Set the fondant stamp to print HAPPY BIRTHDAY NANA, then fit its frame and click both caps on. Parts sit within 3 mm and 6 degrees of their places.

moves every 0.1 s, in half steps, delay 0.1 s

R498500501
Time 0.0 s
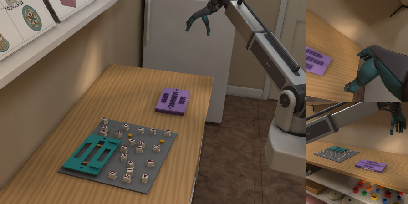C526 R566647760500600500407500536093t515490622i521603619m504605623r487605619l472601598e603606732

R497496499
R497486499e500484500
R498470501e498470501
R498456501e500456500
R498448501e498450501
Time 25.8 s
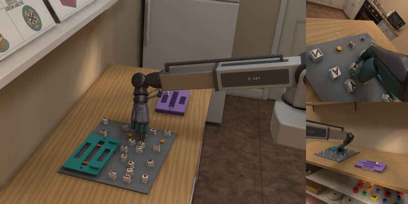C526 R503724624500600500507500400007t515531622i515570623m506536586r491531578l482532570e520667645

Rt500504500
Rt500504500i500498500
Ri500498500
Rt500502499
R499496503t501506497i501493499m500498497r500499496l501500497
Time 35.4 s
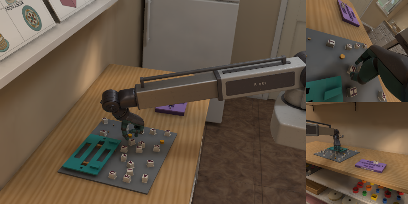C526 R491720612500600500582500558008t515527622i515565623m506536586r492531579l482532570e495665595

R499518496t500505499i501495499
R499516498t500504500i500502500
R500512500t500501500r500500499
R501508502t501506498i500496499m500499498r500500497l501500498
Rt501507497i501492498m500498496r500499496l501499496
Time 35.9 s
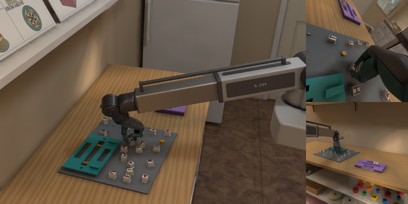C526 R491724611500600500582500558005t515530622i516565622m506536586r492531578l482532570e494668594

Ri501492499m500498496r500499496l502499496
Rm500498496r500499496l502499496
Rm500498496r500499496l501499496
Rt501509498i501491498m500499496r500499496l501499496
Rm501499496r500499496l501499496
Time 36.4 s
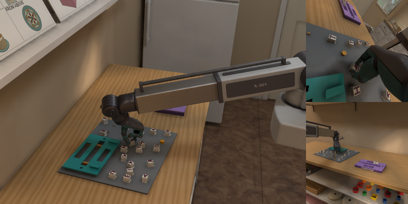C526 R491724611500600500582500558003t515530621i516563622m506533580r492530573l484531563e494668595

Rm501499496r500499496l501500497
Rm500499496r500499496l500500498
R501500504m500499496r500499496l500500498
hold
Rm500500497r500500496l500501499
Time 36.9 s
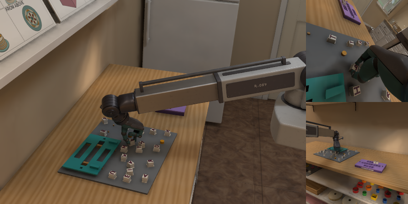C526 R491724611500600500582500558002t515531622i516563622m507532574r492528568l484530558e495668595

hold
hold
R501488502m500501498r500501497l501500500
R501470502
R505452519500490500500
R514444544500474500500
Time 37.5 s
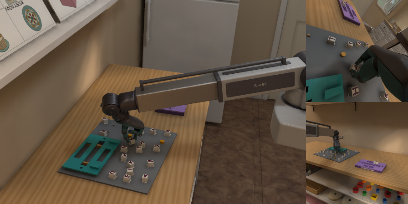C526 R491720612500600500581500558002t515531622i516563622m507533571r492529565l484531557e496663595

R525452570500458500500
R532466588500446500500
R534480600500438500500
R535488602500436500500
R537494602503436501500
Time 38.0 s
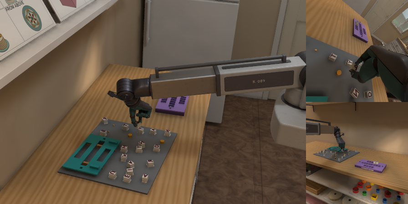C526 R498710632500600499548501588002t515531622i516563622m507533570r492529564l484531556e515655609

R537498602503436501500
R535500604503436501500
R535500602501436502500
R535502602501436502500
R537502602501436502500
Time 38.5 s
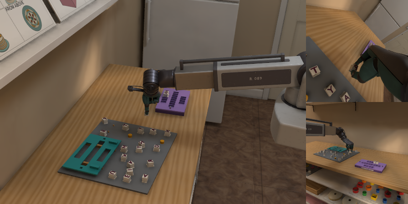C526 R507710659500600499492501600002t515531622i516563622m507533570r492529564l484531556e540655630

R537502602503436501500
R535500602503436501500
R535500602501438502500
R535502604501438502500
R535502602501438502500
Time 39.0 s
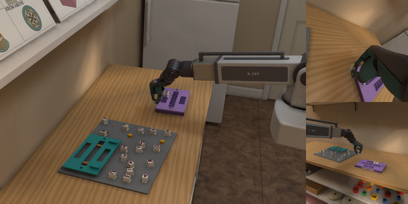C526 R517710685501600499439501579002t515531622i516563622m507533570r492529564l484531556e560655658

R535500602501438502500
R533500597501442502500
R529502587500446500500
R524506572502452499500
R520512561503460501500
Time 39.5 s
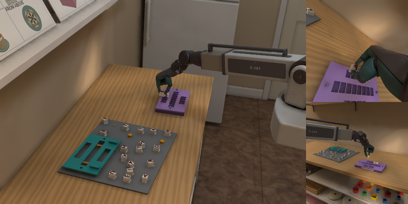C526 R525710710500600499407500537002t515531622i516563622m507533570r492529564l484531556e571655689

R516518545500472500500
R511520530500482500500
R504514516500490500500
hold
R498502501
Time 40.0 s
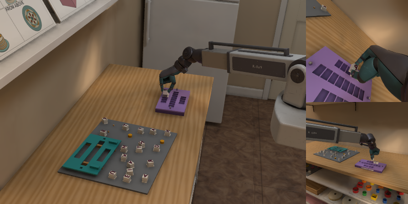C526 R528714719500600500402500518002t515531622i516563622m507533570r492529564l484531556e573659699

hold
hold
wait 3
R499500498
hold
hold
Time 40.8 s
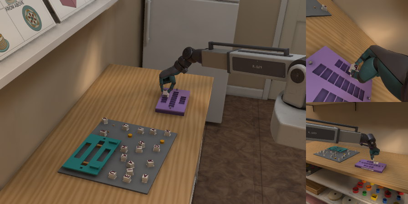C526 R528714718500600500402500518002t515531622i516563622m507533570r492529564l484531556e573659699

hold
R499506503
R499510503498502501500
R498516501
R498520501500502500500
R498520501
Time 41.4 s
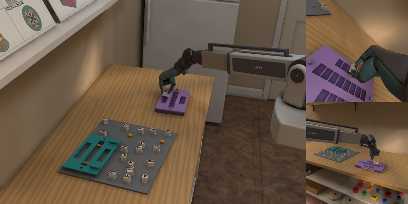C526 R528717718499600499402499520002t515531622i516563622m507533570r492529564l484531556e573661699

R500518500
R500514500
R498512501t500509498
R498508501
R500506500
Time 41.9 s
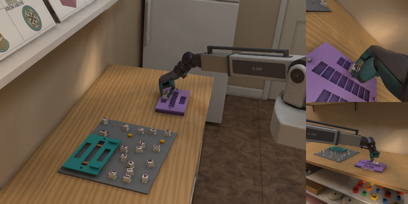C526 R528721718499600499402499520002t514531622i516563622m507533570r492529564l484531556e573664699

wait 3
Rt500504499i500496499r500500499
R498500501t500499500i500499500r500500499l500500499
Ri500501500r499500500l499500500
R498500501498500501500t500499500r499500500l500500501
Ri500501500r500500501l500500501
Rt500499500i500501500r501500500l501500500
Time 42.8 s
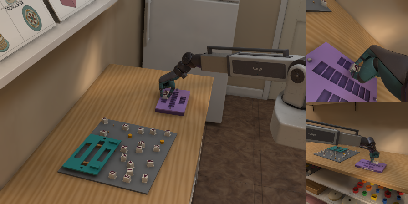C526 R528721718499600499402499520005t514529622i515565623m507533570r492529565l483531557e573665699

Rt500495500i500505500m500500501l501500501
Rt501493499i500506500m500502505r500500504l500499505
Rt501495500m500501510r499502509l499501509
Rm500500509l499501507
R500488500m499501509r499501506l500501504
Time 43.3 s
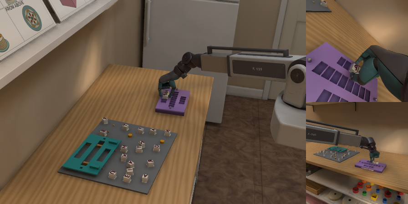C526 R528721718499600499402499520015t515523622i515571623m507534579r492530573l482531564e573665699

R497474499m499502507r499501505l500501506
R488462490500504500500m500501503l500501506
R470456477500510500500m500501503
R451464458501516502500m500501502
R433478443501522504500
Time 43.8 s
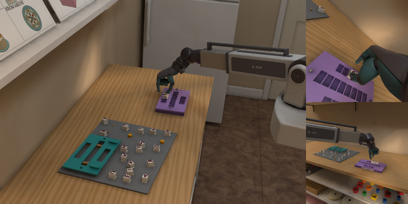C526 R522712713499600499404499526016t515523622i516572623m506536586r491531578l482532570e568657693

R423488432501526504500
R419494429503526503500
R419498429503528503500
R419500427501528504500
R419502427501528504500
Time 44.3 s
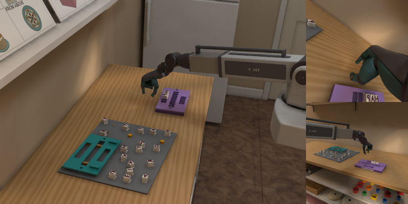C526 R502710695496600502413496549016t515523622i516572623m506536587r491531578l482532570e550656671

R419502429501526504500
R419500429501526504500
R419500429502528506500
R419500429504528505500
R419502429503528503500
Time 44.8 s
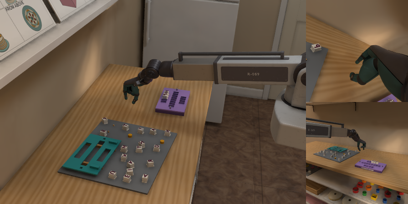C526 R480710676494600506428492569016t515523622i516572623m506536587r491531578l482532570e529658649

R420504431503528501500
R423508434503526501500
R432512441501522504500
R441518449501520504500
R457524462501516502500
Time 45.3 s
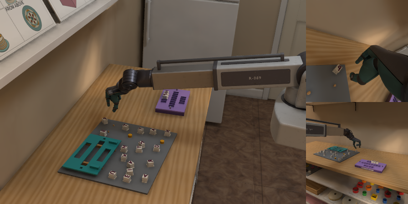C526 R461713659494599510445489583016t515523622i516571623m506536587r491531578l482532570e507661630

R470526475500510500500
R483524487500504500500
R492522495500502500500
hold
R500504500
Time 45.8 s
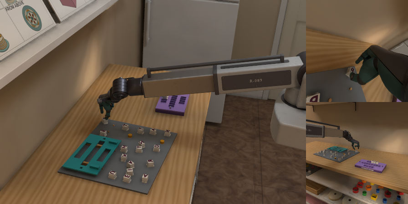C526 R457719655494599510450488586016t515523622i516571623m506536587r491531578l482532570e501667625

R501500502500500500500
hold
R501502502t500502499i499502500
R503508501t500506499i499499500
R504514501t500505500i500498500
R504518499t500504500
R504518499t500503500i500497500
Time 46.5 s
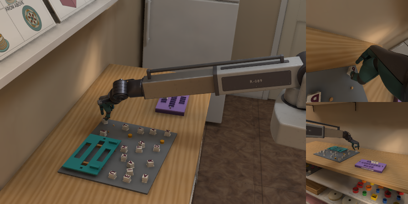C526 R457721654494599510450488586011t515527622i515571623m506536587r491531578l482532570e502669625

R502516499t500504500
R501512502i500498500
R501508502t500503500i500497500
Rt500504500
Ri501496500
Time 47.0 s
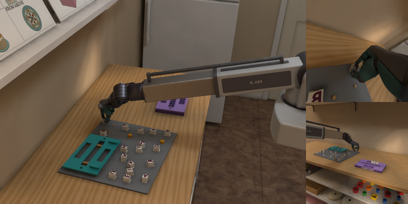C526 R458724654494599511450488586005t515532622i515567623m506536587r491531578l482532570e502671625

Rt500502499i500497500
Rt500506498i501493499m500499496r500499496l501500498
Rt501508497i501492499m500498496l501499496
Rt501510497i501490498m500498496r500499496l502499496
Rm500498496r500499496l502499496
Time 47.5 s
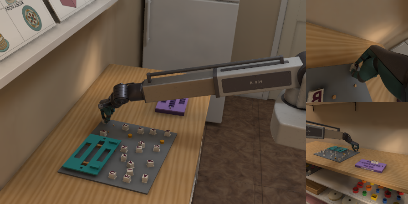C526 R458724654494599510450488586002t515533622i515566623m506535583r491530576l483531567e502671625

Rm500498496r500499496l501500496
R501500504m500499496r500499496l501499496
Rm500499496r500499496l501499496
Rm500499496r500499496l500500497
Rm500499496r500499496
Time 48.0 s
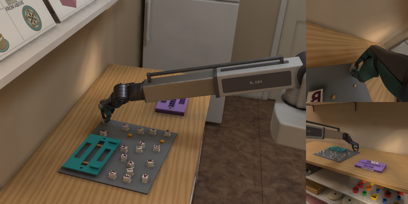C526 R458724654494599510450488586001t515533622i515565623m507532576r491529569l484530559e502671625

Rm500499496r500499496l500501499
R501492502m500499496r500500496l500501498
R501478502
R506464506m500500497r500500497
R516452515500494500500
R534450530500488500500m500501498r500500497
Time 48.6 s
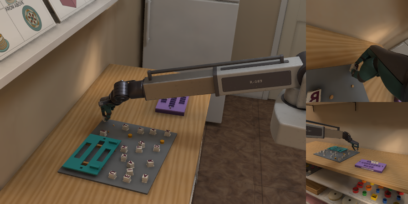C526 R459719655494599510449488585001t515533622i515565623m507532571r492528566l483531557e504665626

R556460548500480500500
R574472563500476500500
R582484568500472500500
R583490572500470500500
R586496573500470500500
